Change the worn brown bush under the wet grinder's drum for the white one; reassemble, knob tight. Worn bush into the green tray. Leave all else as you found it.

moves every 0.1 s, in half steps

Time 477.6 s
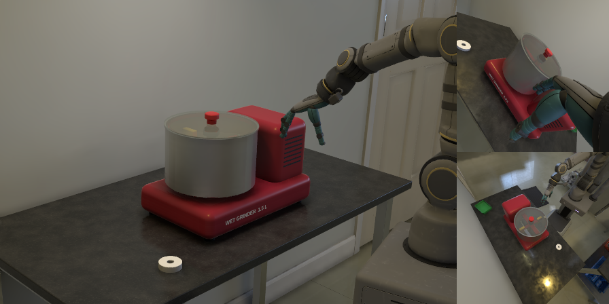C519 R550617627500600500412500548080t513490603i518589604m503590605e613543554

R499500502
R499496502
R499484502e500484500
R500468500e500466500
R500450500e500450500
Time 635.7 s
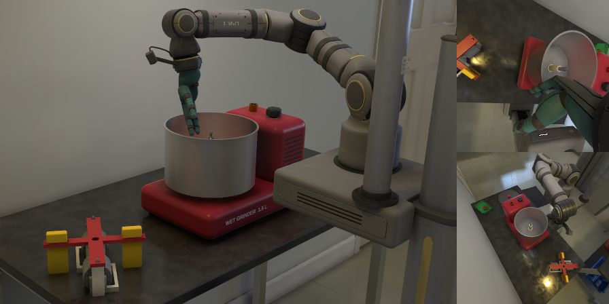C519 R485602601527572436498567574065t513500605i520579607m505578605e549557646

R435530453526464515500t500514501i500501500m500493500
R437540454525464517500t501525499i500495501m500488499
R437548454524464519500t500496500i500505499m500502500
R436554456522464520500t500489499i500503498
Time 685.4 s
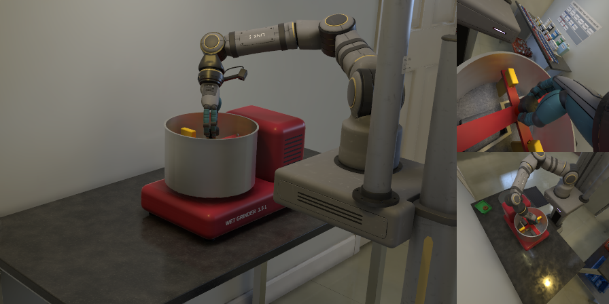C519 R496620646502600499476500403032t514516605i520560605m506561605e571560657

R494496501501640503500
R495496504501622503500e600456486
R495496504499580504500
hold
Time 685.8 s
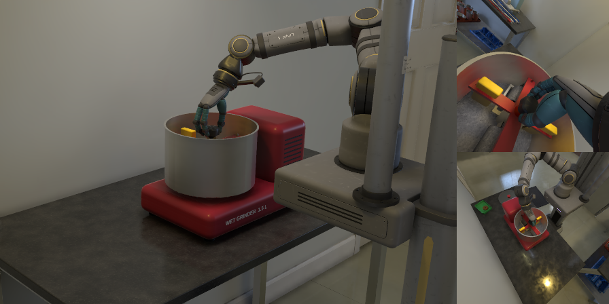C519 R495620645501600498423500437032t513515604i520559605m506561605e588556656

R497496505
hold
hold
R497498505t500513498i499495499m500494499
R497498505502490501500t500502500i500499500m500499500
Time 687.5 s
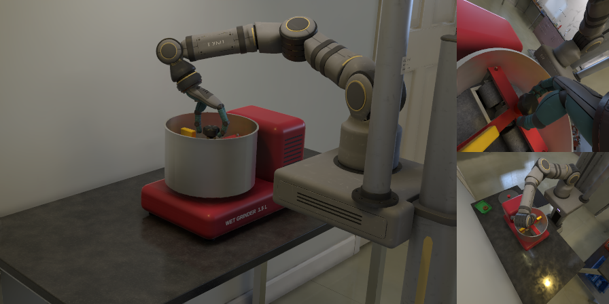C519 R495620646500600499596500471045t513510605i520568606m506568605e546561646

R502496504500362500500e487414445
R503498502499362502500
R503498502499362502500
R502498501499362502500
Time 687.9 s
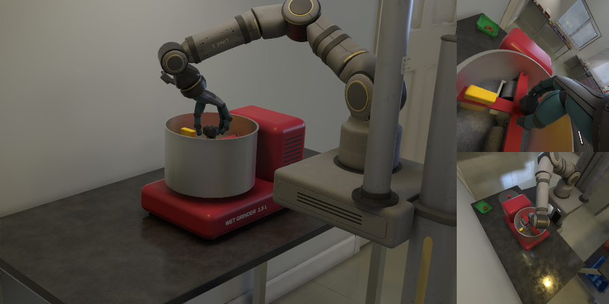C519 R495620646500600499586501551045t513510605i520568606m506568605e546548639

R502498501500362500500
R502498501500364500500
R502500501500364500500
R500500500499364502500e595450502
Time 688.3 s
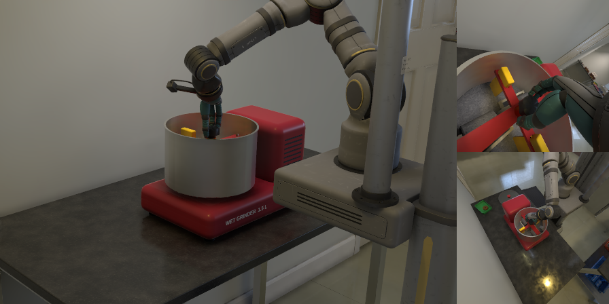C519 R495620646500600500521500598045t513510605i520568606m506568605e557538638

R500500500499362502500
R503500499499362502500e612472509
R503500499499364502500
R503500499499366502500
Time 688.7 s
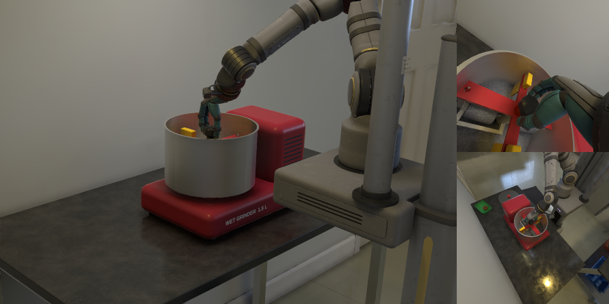C519 R495620646501600499442501582045t513510605i520568606m506568605e575532639

R500498500499372502500e598522526
R499498502498380503500
R498496503499408504500
R495496507499446504500
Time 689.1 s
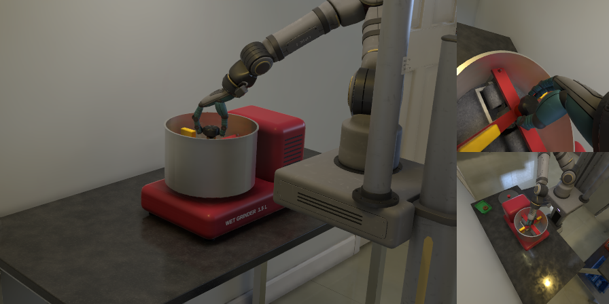C519 R495620646500600500404500529045t513510605i520568606m506568605e590537644

R498498503
hold
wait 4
R502500501
hold
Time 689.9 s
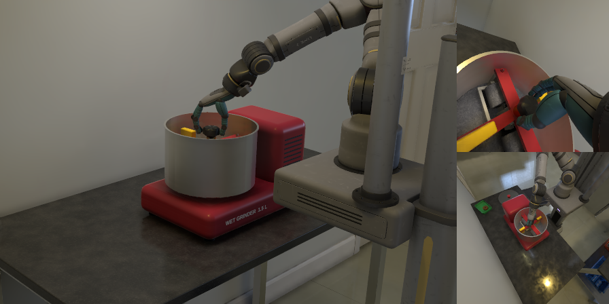C519 R495620646499600500403500524045t513510605i520568606m506568605e592539646

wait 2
Rt500503500i500497500m500497500
R501500503498502499500t500505500i500495500m500495500
Ri500495500m500495500
R499500502500508500500t500505500i500494500m500494500
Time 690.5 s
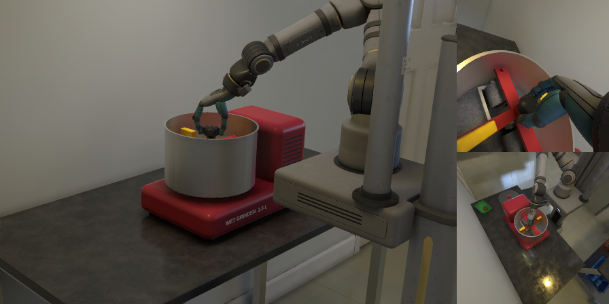C519 R495620646500600499403500525037t513514605i520563606m506563605e592539646

R500500500500536500500t499500500i500494500m500494500e477470477
R500500500500568500500i500496500m500499500
R500500500500598500500t501508499i500496499m499497499
R500500500501618498500t502517497i499493498m499493497e416468467
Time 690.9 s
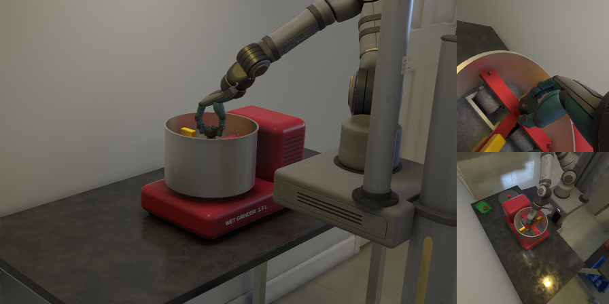C519 R495620646500600499421501561034t512515605i520561606m506562606e586533641

R502498501501632498500t503522494i499490497m499489496
R501498503501638498500t503521495
R502498501501640498500t503522495i498489498m500488497e389522492
R500498500501638498500m500489497
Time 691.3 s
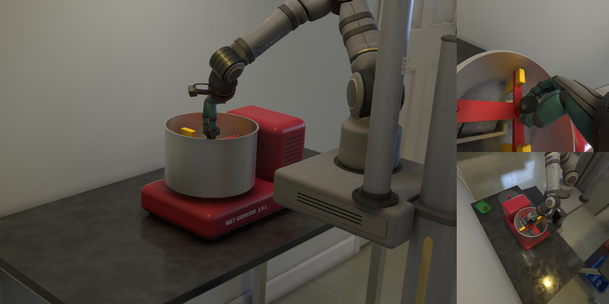C519 R495620646499600499490501600032t513515605i520560605m505561605e569532637

R500498500501638498500
R500498500501638498500
R501498498499638497500e417562504
R501498498499638497500
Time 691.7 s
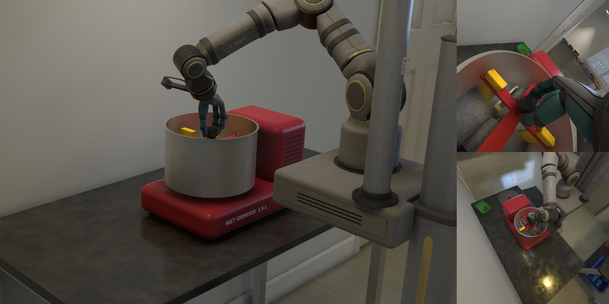C519 R495620646499600500566501575032t513516605i520560606m505562606e552540637

R501498498499638497500
R498498499499638497500
R498498499498638499500
R498498499498638499500
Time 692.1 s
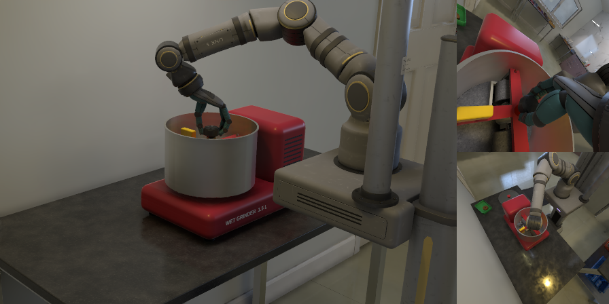C519 R495620646500600500600500502032t513517605i520561606m505562606e544550639

R498498499498638499500
R500498500498638499500
R499498502500640500500e547514544
R499500502500640500500e575518561
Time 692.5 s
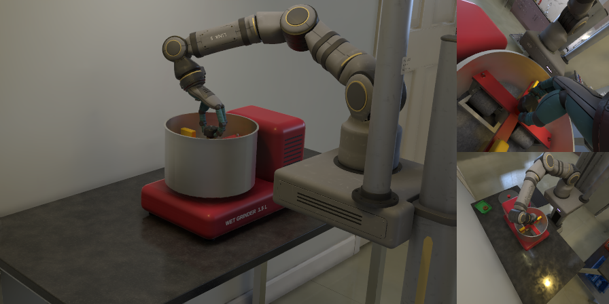C519 R495620646501600500577500436032t514517605i520561606m505562606e547554644

R499500502500640500500e601526572
R499498502497638501500t501520495i498487497m500488496e621532571
R499498502497638501500e637538562
R499498502499640502500e646540549
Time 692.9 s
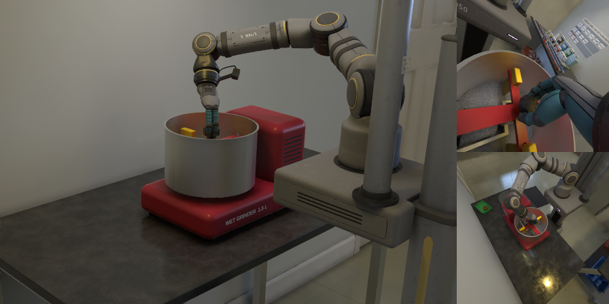C519 R495620646501600500495500400032t514517605i520561606m505562606e565559655

R499498502500640500500e641524529
R499496502499640502500
R499496502499618502500
R499496502499574502500
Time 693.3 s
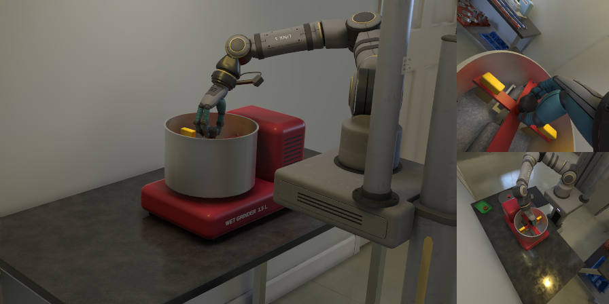C519 R495620646501600499426500432032t514516605i520561606m505562606e587558657

R499498502499532502500
hold
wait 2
Rt500512498i499493499m500494498
R499498502502490501500t500501500i500499500m500499500
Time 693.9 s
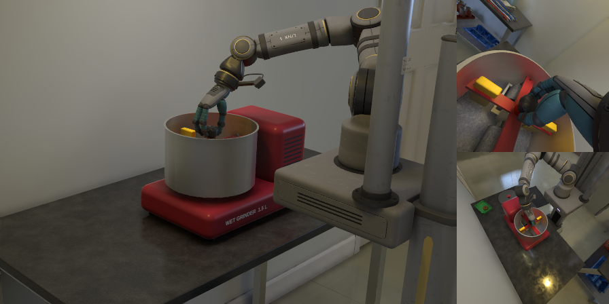C519 R495620646500600499422499438032t514516605i520561606m505561606e590555656

R499496502502452501500t500499500i500501500m500501500
R499498502502408501500t500499500i500502500m500502500
R499498502500376500500t499498500i500502500m500502500
R500500500500364500500t499498500i500502500m500503500
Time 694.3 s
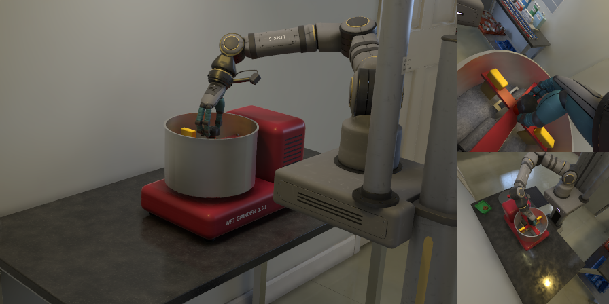C519 R495620646500600500445500416036t514514605i520563606m505563606e581563659

R501500498500362500500t499495499i500507499m500505499
R501500498500362500500t499496500
R500500500500362500500t499498499i500503499e383522466
R500500500500362500500t499500500m500501500e396506457
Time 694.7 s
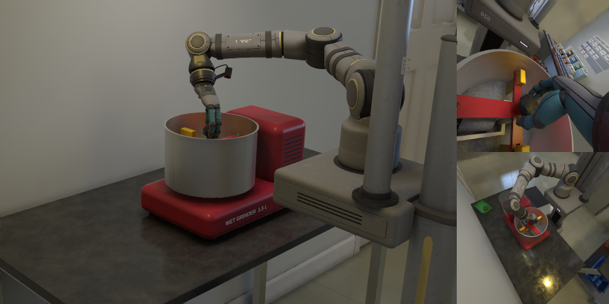C519 R495620646499600499534500406046t513510605i520570605m505568605e560569656

R500500500500362500500e410474448
R501498498501362498500e425440439
R500496500502362501500e442418436
R500496500502362501500i500499500e463408433
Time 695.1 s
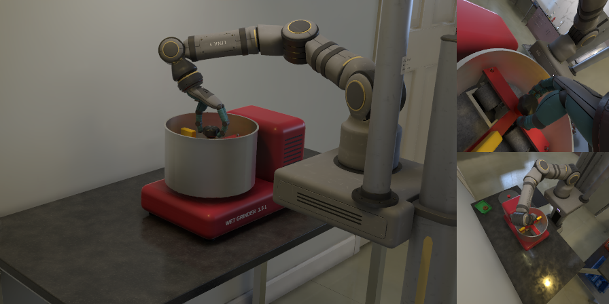C519 R495620646500600499592500462045t513510605i520569605m505568605e546562647

R502498501502364501500e487414445
R503498502500364500500
R503498502500362500500
R501498503499362502500
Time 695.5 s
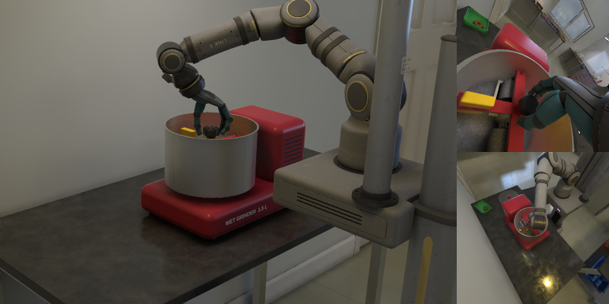C519 R495620646500600500591500541045t513510605i520568605m505568605e546548639

R500498500499362502500
R502498501500364500500
R502498501500364500500
R503500499500364500500e595450502
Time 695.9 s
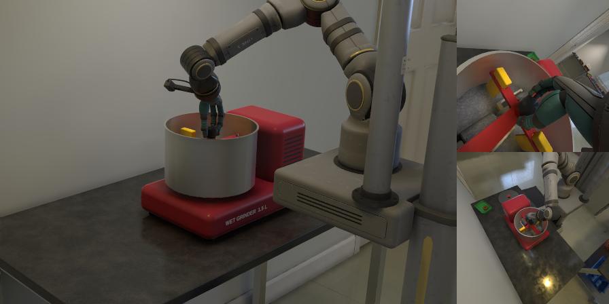C519 R495620646500600500531500595045t513510605i520568605m505568605e557538638

R503500499499362502500
R503500499499362502500e612472509
R503500499499362502500
R500500500499364502500e609506522
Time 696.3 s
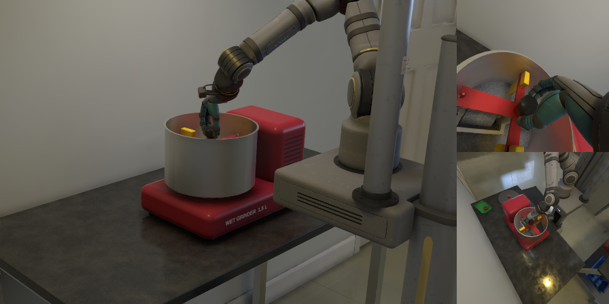C519 R495620646500600500460500592045t513510605i520568605m505568605e576532639

R500500500499374502500
R499498502499384502500e582542537
R499498504498408503500
R498496506498444503500
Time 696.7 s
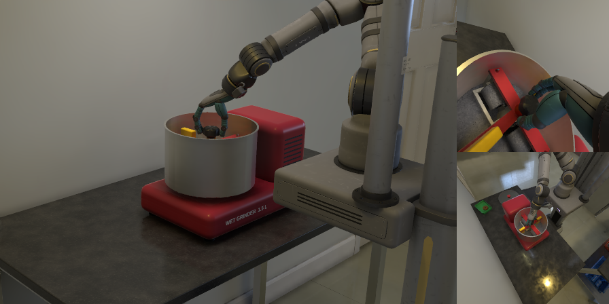C519 R495620646501600500406501534045t513510605i520568605m505568605e590537644

hold
hold
hold
R500500500
Rt500505500i500495500m500495500
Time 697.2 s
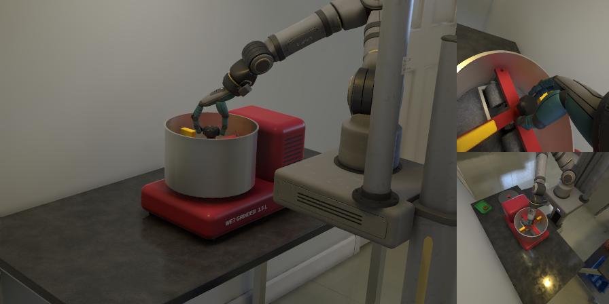C519 R495620646500600499403500524045t513510605i520568605m505568605e593540646

R500500500500502500500
Ri500495500m500495500
Rt500504500i500495500m500495500
R499500502500516500500t500499500i500495500m500495500
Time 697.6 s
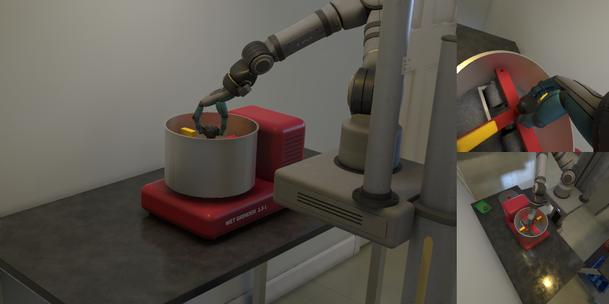C519 R495620646500600499403500525036t513514605i520563605m505563605e592539646

R500500500500550500500m501500500
R500500500501582498500t500507499i499498500m500498499e445450460
R500500500501608498500t501516497i499495499m500494498
R501500503500624500500t502522495i498491498m499490497
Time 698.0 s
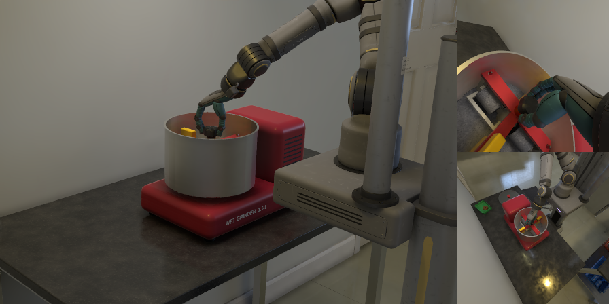C519 R495620646501600499420501560033t513516604i520561605m506563605e585533641

R501498503500634500500e395492479
R501498503501638498500t501520495i498489498m499488497
R501498503501640498500
R502498501501638498500i499490498m500489497e395542498
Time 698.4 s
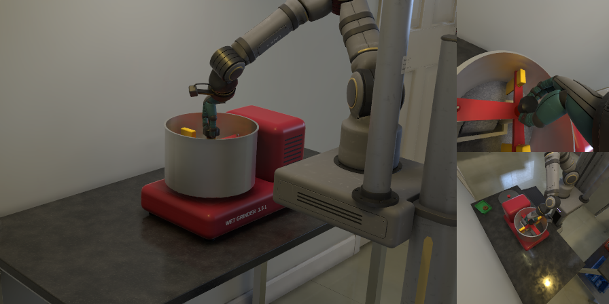C519 R495620646500600499488501599032t513516604i520560605m505561605e566533638

R502498501501638498500t501521495
R503498499501638498500
R503498499499638497500
R501498498499636497500
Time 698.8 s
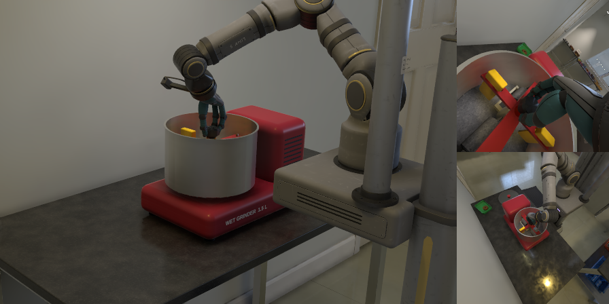C519 R495620646499600499557501582032t512516604i520560605m505562605e551542638

R501498498499636497500
R501498498501636498500e464558514
R499498497501638498500
R499498497500638500500
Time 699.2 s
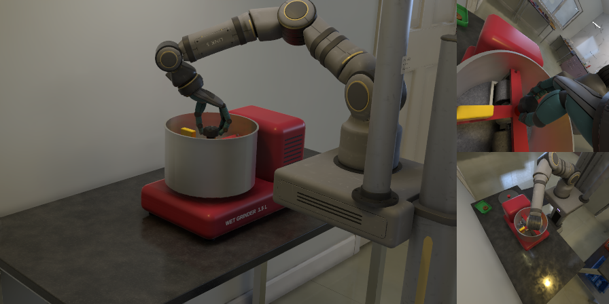C519 R495620646501600500600499504032t513517605i521560605m506562606e544551639

R498498499500638500500
R498498499500638500500
R498500499500638500500e556514548
R498500499499638502500e587520564
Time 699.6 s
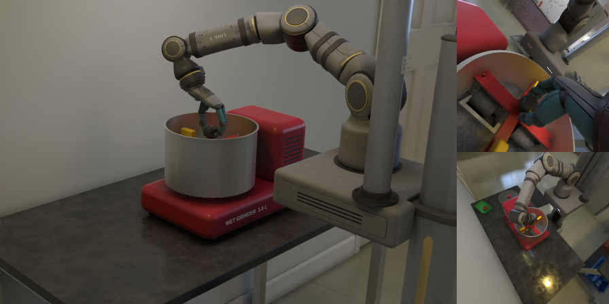C519 R496620646501600500578499437032t514517605i521561606m506562606e548555645

R499500502499638502500e613528573
R499500502499638502500t499520495e631532568
R497498501500638500500e641534556
R497498501500640500500e644532541
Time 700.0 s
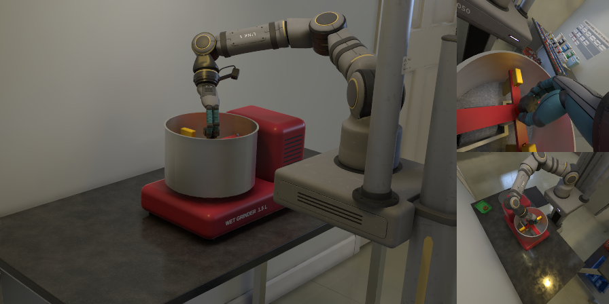C519 R496620646501600499497499400032t514517605i521560605m506562605e568560656

R497498501501640503500e637510519
R496496502501636503500
R496496502501602503500
R498498503499556502500
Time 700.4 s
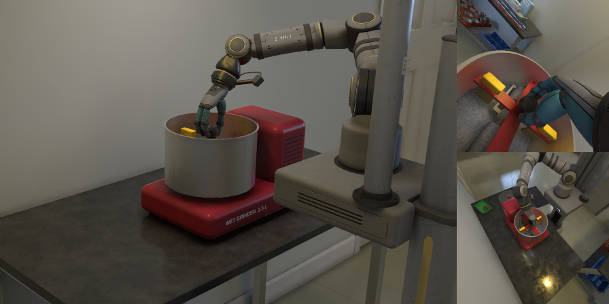C519 R496620646501600499427500432032t513516605i521560605m506562605e588557657

R498498503499520502500
R498498503
hold
Rt499518496i499492498m500491497
Rt499507499i499497499m500496499
R498498503502494501500t500499500i500501500m500501500
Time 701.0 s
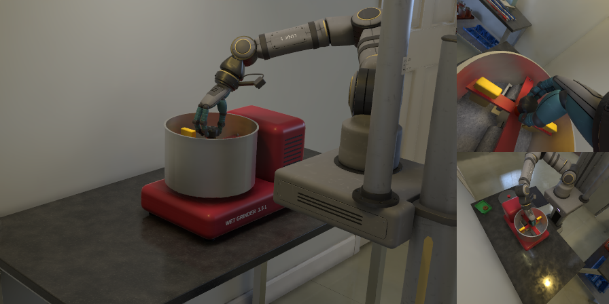C519 R495620646500600498421499438032t513516605i521560605m506562605e590556656

R498498503502464501500t500499500
R498498503502424501500t500499500i500502500m500502500
R499498502502392501500t500498500i500502500m500502500
R499500502500378500500t499496500i500505500m500505500
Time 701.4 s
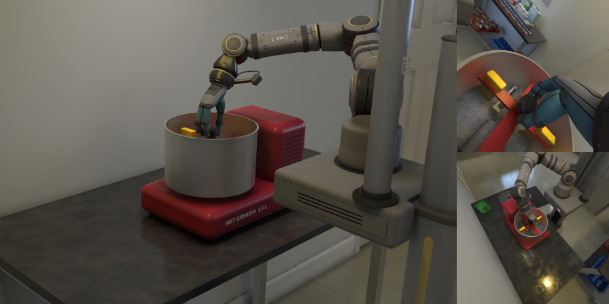C519 R495620646500600499447499415037t513513605i521563605m506564605e583562659

R500500500500374500500t499496500i499507500
R502500501500374500500t500497500
R502500501500376500500t500499500i499502500
R500498500500376500500e395518466
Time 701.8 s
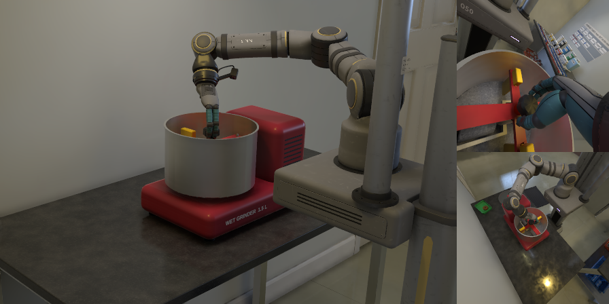C519 R495620646500600499519499402046t513510605i520569605m506568606e564568657

R500498500500376500500t500501500i500499500e406502460
R500498500500374500500e421478453
R500498500502374501500e431444445
R500498500502376501500e446426441
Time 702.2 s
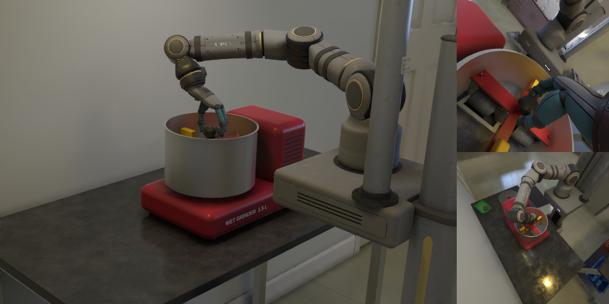C519 R495620646500600499580499441045t513511605i520568606m506568606e549566650

R500498500502376501500e463418441
R502498501500380500500e481418443
R502498501500410500500
R503498502500450500500
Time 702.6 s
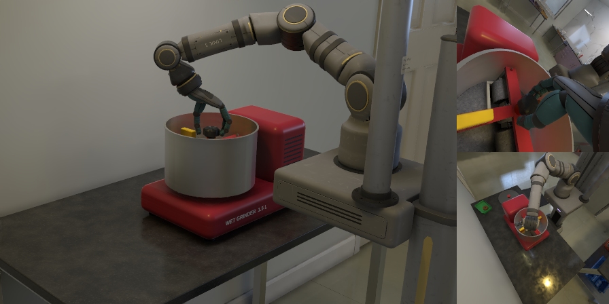C519 R495620646501600500600499506044t513511605i520568606m506568606e544553640

hold
R501498503
hold
Rt500501500i500498500m500498500
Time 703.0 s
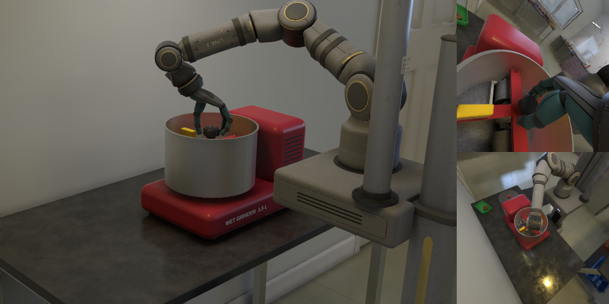C519 R495620646500600500599500514044t513511605i520568606m506568606e544551640

Rt500505500i500495500m500494500
hold
Rt500505500i500495500m500494500
Rt500505500i500494500m500500499
Rt500505500i500499500
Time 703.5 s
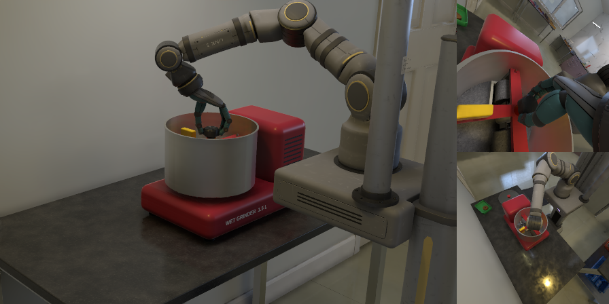C519 R495620646500600500599500514035t513516605i520563606m506564606e544551640

Rt500505499i500497499m500496499
Rt501519495i499489498m499487497
Rt503532488i498481495m499480494
Rt504537484i498479494m499478492
R502500501500502500500t504538483i497478494m499478492
R502500501500532500500
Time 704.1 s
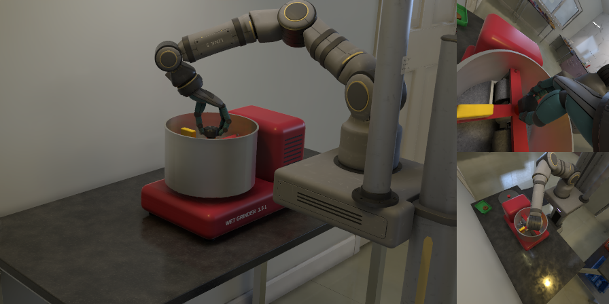C519 R495620646500600500599500513030t513519604i521562605m505562605e544552640

R502500501500574500500
R500500500500606500500i497479493
R500500500500620500500
R500500500500624500500
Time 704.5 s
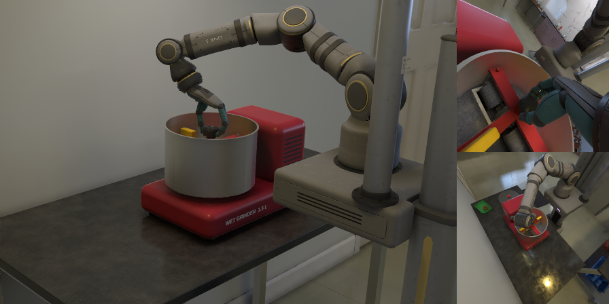C519 R495620646500600500589500454030t513518605i520561605m504562605e545555642

R500500500498622499500e544508538
R500498500498592499500
R498498499e529508522
hold
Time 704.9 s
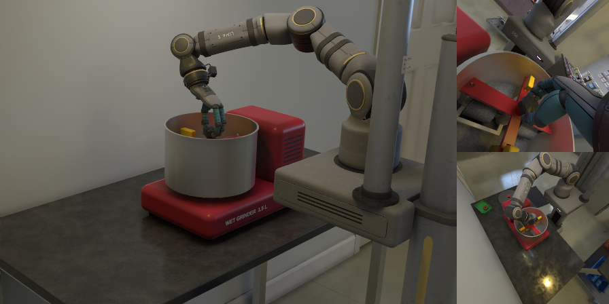C519 R496620646501600499557499418030t509518604i521561605m504562605e551556647

hold
hold
R497500498502542501500t509538483e535510524
R497500498502584501500e575522547
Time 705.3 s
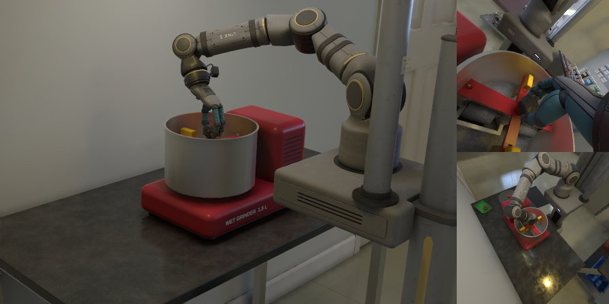C519 R496620646501600499547499412030t509518604i521561605m504562605e552557649

R498500499500616500500e611538561
R497498498500618500500e618542554
R497498498500586500500t512538483
hold
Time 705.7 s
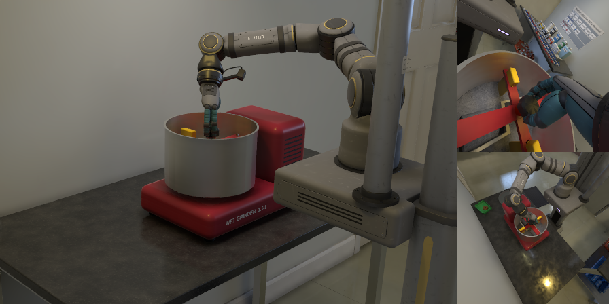C519 R496620646501600499491499400029t504519604i521560605m505562605e570563658

R497498501t517538483
hold
Rt519538482i496480493
hold
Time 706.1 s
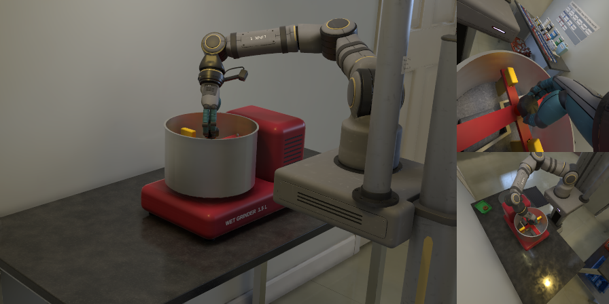C519 R495620646500600499485499401029t505519604i521560605m504561605e572563658

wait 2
Rt518538482i496478493
hold
Rt511521494i497488497m501490496
R503498499500502500500t499500500i499500500m500500501
R503498499500476500500t499499500i500501500m500501500
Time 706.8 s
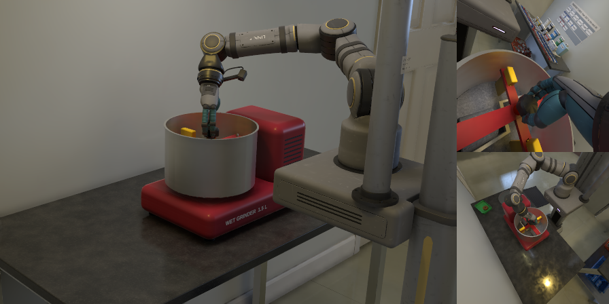C519 R495620646500600499486499401030t506518604i522561605m505561605e571563658

R502498501499432502500t500499500i500502500m499502500
R499498502501392503500t501499500i500502500m500502499
R500496500501370503500t501499500i500503500m500502500e395524469
R500494500502364501500t503491500i499508500m501508500
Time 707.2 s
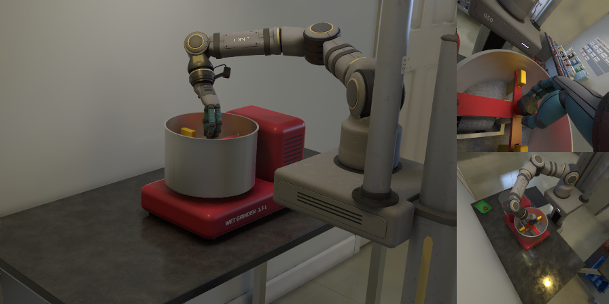C519 R495620646499600499537499407036t506516604i522565605m504564605e559566655

R500492500501362498500t505487500i499514500m501513500e416486449
R500490500501362498500t505490500i499510500m501510499e430452442
R500486500500362500500t504495500i499503500m501504500e448420435
R501484498500364500500e470404434
